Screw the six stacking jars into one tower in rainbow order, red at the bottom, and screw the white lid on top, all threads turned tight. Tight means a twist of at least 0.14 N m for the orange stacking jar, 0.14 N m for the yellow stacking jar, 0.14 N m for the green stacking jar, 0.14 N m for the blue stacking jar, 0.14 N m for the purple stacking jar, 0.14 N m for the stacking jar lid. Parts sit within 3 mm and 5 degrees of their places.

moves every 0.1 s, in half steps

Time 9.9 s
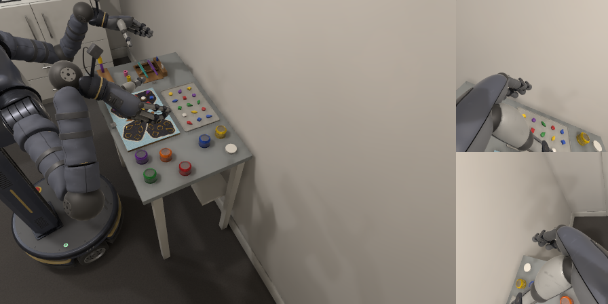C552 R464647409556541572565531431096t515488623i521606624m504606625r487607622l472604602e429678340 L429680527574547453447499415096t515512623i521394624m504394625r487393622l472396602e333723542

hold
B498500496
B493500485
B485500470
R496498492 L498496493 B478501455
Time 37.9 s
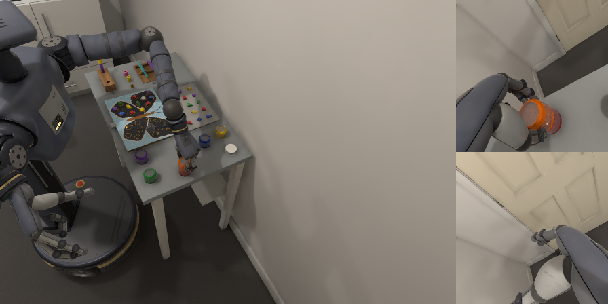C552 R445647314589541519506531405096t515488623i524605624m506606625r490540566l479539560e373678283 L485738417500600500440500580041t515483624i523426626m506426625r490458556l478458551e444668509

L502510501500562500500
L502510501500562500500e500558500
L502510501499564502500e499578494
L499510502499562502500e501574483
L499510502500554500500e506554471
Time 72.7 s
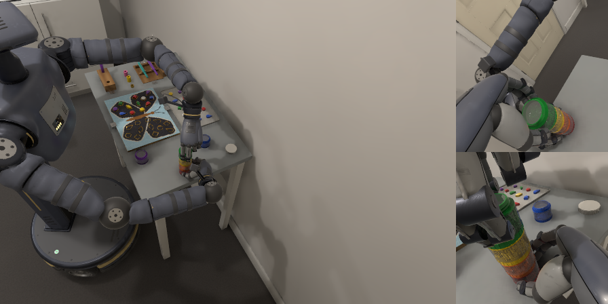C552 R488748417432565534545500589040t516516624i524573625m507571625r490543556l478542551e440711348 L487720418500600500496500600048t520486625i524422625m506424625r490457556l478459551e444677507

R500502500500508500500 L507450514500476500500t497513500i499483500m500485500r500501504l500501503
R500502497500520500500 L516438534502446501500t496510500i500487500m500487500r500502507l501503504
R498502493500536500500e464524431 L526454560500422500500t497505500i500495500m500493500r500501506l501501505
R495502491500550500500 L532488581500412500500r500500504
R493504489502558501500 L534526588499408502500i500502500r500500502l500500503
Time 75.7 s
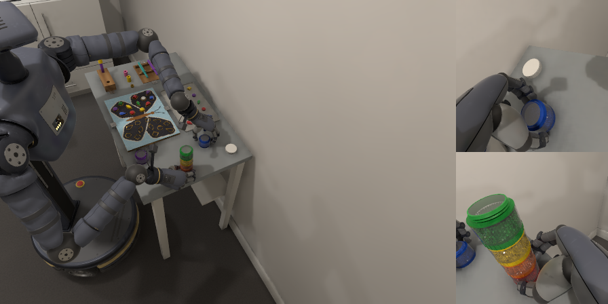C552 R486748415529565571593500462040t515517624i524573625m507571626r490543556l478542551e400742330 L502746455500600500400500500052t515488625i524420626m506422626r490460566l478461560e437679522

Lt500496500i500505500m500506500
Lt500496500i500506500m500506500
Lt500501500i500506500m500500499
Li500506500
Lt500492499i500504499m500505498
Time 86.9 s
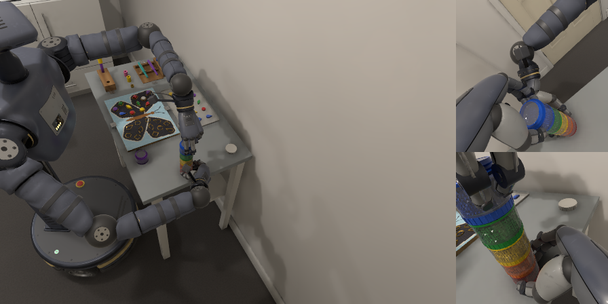C552 R489748417441565548563500578040t516516624i524573625m506570626r490543556l478542551e433716336 L486712418501600501469500595042t515482624i524426625m505426625r490458556l478459551e442666511

R502502507502462501500 L503502500499580502500
R502502507502468501500 L503504500499568502500e517574452
R499502507500476500500 L503504500500552500500
R497502503500486500500 L500504500500530500500t499458485m501519493r499499500
hold
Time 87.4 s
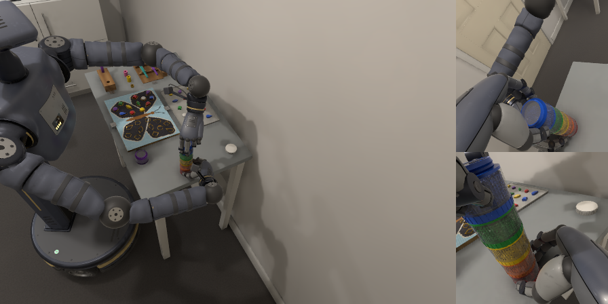C552 R489748417432564536546499589040t517516624i524573625m505570625r490543556l478542551e440711349 L487713418500600499514501599041t521483624i524425625m504427625r490458556l478459551e446680502

Lt495458485
hold
Lt497467490i498517496m501514495
R499502502 L500502500500496500500t499488498i499506499m501505499
Rt501543485m500481493 L500502500500490500500t501501500i500499500m500499500
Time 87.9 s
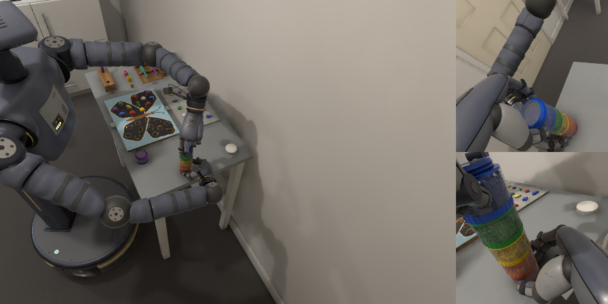C552 R489748417432564535546499589040t516516624i524573625m505570625r490543556l478542551e440711349 L487713418500600499512501599043t520484624i523424625m505426625r489457556l478459551e446680502

L500500500501486498500t501502500i500498500m500498500
L502496501501486498500t500503500i500497500m499497500
L502480501500492500500t500503500i500496500m499497500
R500502500497502500500 L500458500500494500500t497510500i500489500m500489500r500501502l500500503
R500502497498512499500 L494426501500476500500t496512500i500487500m501486500r500502506l500501503
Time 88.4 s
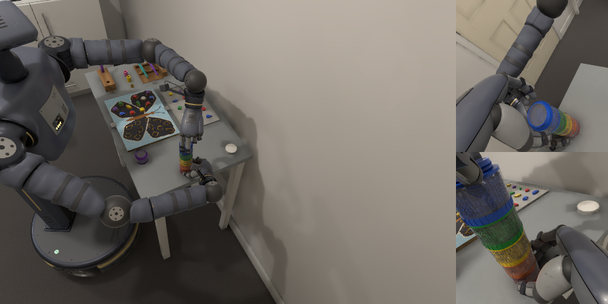C552 R489748418432564535545500589040t515516624i524573625m505570626r490543556l478542551e440711349 L487708418500600500504500600054t520489625i523418626m504421625r489458557l478459551e446677504

R498504493500524500500 L482404503500452500500t496509500i500491500m502489500r500501504l501502506e489436530
R496504489500540500500e457532423 L443422513500438500500t497504500i500497500l500501504e474434559
R493504489500550500500e444530410 L404456519500432500500t498500500r500500502l500500503
R490504490500556500500e439524411 L384482524499428502500l500500502
R489504491502556501500 L382496524499428502500
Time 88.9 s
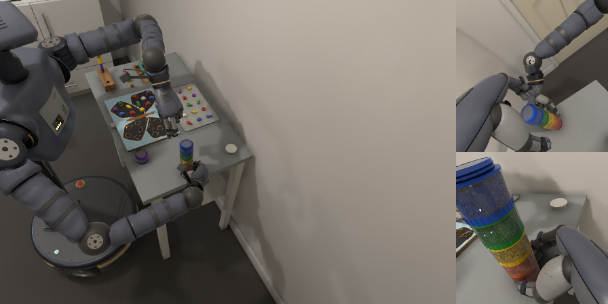C552 R489748417449565556574500567040t515517624i524573625m506571626r490543556l478542551e429717330 L469692422501600500450500587072t515497625i523410626m506410625r490459562l478460557e438662519

R489506491502558501500 L383516523500428503500r500500502
R491506492500560500500 L386536522500426503500l501500501
R489506494500556500500 L412560518500430503500r500500502l501500501
R488506495502550501500 L447582511502436501500r500500502
R488506498502546501500 L469596506502440501500l500500501
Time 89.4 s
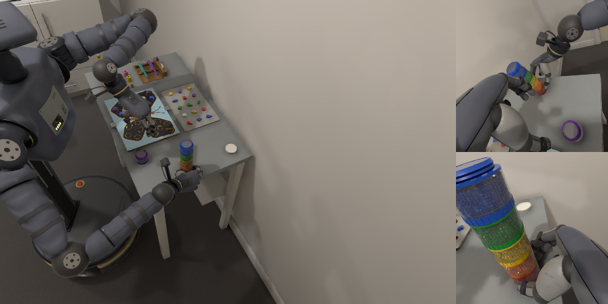C552 R488748415486565575598500518040t515517624i524573625m506571626r490543556l478542551e417717315 L443706427501600500406501534072t515497625i523410626m506410625r490459565l479461559e438656517

R489504501502546501500e447562511 L483602502500440503500r500501501
R487504503501548498500e437588536 L490604500499440502500
R487504500500554500500 L494598501500450500500
R489504501500556500500 L494590501500466500500e521540450
R492504501501548498500 L496568502500482500500e511508465
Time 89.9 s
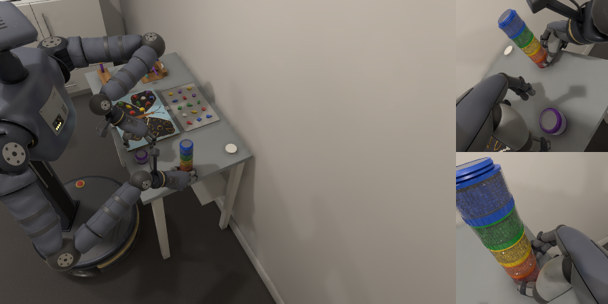C552 R486748415517565574597500477040t515517624i524573625m506571626r490543556l478542551e403736324 L441730428500600500400500493072t515497625i523410626m506410625r490460566l478461560e447668499

R494504501501534498500 L499542502500496500500e504496483
R497504500500518500500 L500520500e501502496
hold
hold
hold
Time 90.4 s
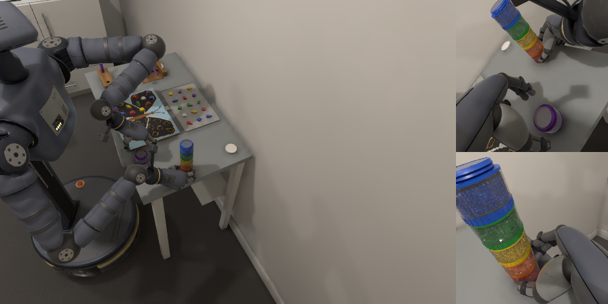C552 R486748415529564571593500462040t515517624i524573625m505571626r490543556l478542551e400741330 L440736428500600500400500491072t515497625i523410626m506410625r490460566l478461560e447668497

L502506501t500497500i500502500m500503500
L503514500t500496500i500504500m500505500
L503526500t500496500m500505500
L501536498t500496500i500504500m500505500
L500536500t500496500i500504500m500505500
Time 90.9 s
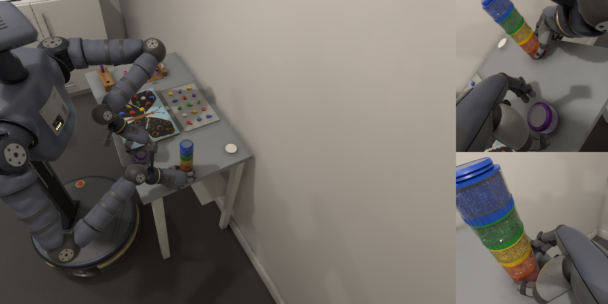C552 R486748415529564571593500462040t515517624i524573625m505571626r490543556l478542551e400741330 L441742428500600500400500492062t515492625i523414626m506416625r490460566l478461560e448672496

L500530500t500496500i500504500m500505500
L502522501t500496500i500504500m500505500
L502514501t500496500i500505500m500505500
Lt500496500i500505500m500505500
L500502500t500496500i500505500m500505500
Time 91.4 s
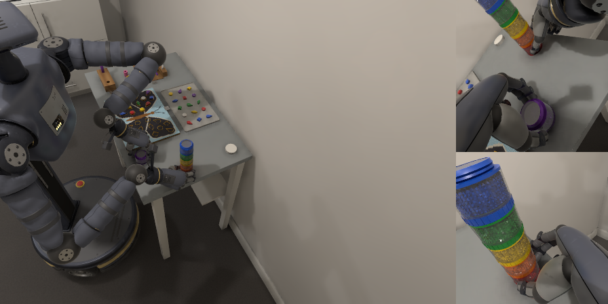C552 R486748415529564571593500462040t515517624i524573625m505571626r490543556l478542551e400741330 L441747428500600500400500492050t515487625i523421626m506423625r490460566l478461560e448676496

Lt500496500i500505500m500505500
Lt500501500i500505500m500501500
Li500506500
Lt500491499i500504499m500505499
L500496500t502472495i499510498m500512496r500499498l501500498
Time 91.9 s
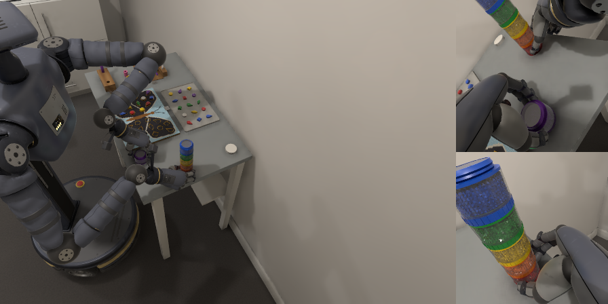C552 R486748415529564571593500462040t515517624i524573625m505571626r490543556l478542551e400741330 L441747428500600500400500491045t515486625i524426626m506427625r490460566l478461560e448676496

L500480500502498501500t503458487i498516495m500518493r500500497
Re496502502 L502460501500494500500t504457485i498520494m499520492l501500497e501470496
L508426499500474500500t504457485i498522494m499522492r500500497e501436477
L515396497501450498500r500500497l501500498e500412459
L522382495502434501500l501500498e490382453
